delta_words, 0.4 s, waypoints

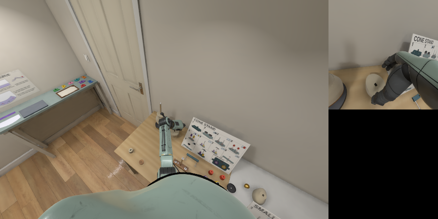R 100 866 567, -7 97 22, 96 1 27, 97, tips 19 -2 149, 31 114 150, 8 114 150, -14 48 80. Base. Head 28 48. Camera 991, 0 74 67, 100 0 0

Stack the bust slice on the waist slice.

R right 9 down 31 near 5 tipnear 2 cw 3 tipright 1 open 5t500497500i500503500m500503500r500500500 B500500500
